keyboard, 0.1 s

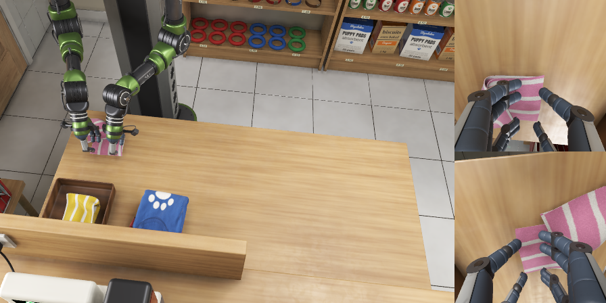R -465 1324 908, 13 99 2, 10 -3 99, 27, tips 0 -23 146, 12 22 146, -12 22 147. L -376 1325 899, -12 99 4, -10 3 -99, 27, tips 0 23 145, 12 -22 147, -12 -21 146. Base. Camera 1356, 3 83 56, 100 -4 0

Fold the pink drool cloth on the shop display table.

R> f2 x1 L> f1 x1
